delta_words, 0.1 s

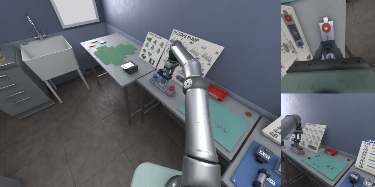R 227 557 708, 0 100 0, -82 0 -57, 36. Base. Camera 729, 0 74 67, 100 0 0

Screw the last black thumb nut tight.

R up 1 ccw 27 open 8 B500500500
